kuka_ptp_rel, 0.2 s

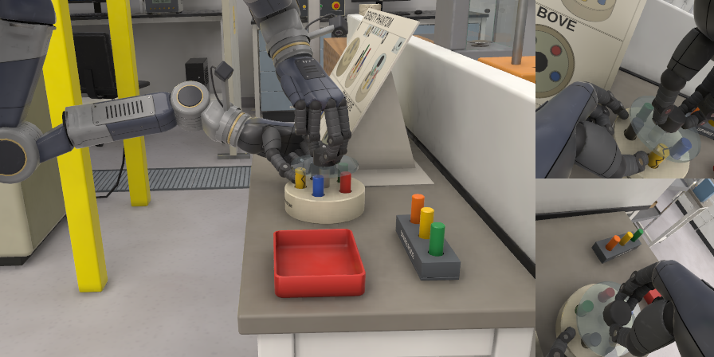R joints -16 91 -109 59 79 -104 144, 492 31 91, 0 0 -100, 33 -94 0, 24, tips 15 27 124, 24 68 125, 6 65 124, -10 40 63, -21 39 56. L joints 13 -10 -12 106 41 -41 20, 483 75 43, 32 -79 -52, -94 -35 -5, 31, tips 21 -16 124, 18 -80 126, 6 -44 72, -9 -41 65, -21 -40 58. Torso joints 651. Base. Camera 301 -734 332, 13 93 -34, 99 -15 -3

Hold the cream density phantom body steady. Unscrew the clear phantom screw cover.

R: PTP_REL {A1 4.69, A2 2.63, A3 -2.15, A4 12.02, A5 -6.03, A6 8.00, A7 -10.36}
R: GRIP(10.2)
R: SET_thumb({thumb_x -2.2, thumb_y -15.6, thumb_z 8.1})
R: SET_index({index_x 1.1, index_y 9.3, index_z 4.5})
R: SET_middle({middle_x -0.5, middle_y 8.6, middle_z 4.1})
R: SET_ring({ring_x 0.1, ring_y -0.1, ring_z -1.9})
R: SET_little({little_x -0.4, little_y 0.1, little_z -1.6})
L: PTP_REL {A1 0.00, A2 0.00, A3 0.03, A4 -0.14, A5 0.14, A6 0.08, A7 -0.17}
L: GRIP(36.8)
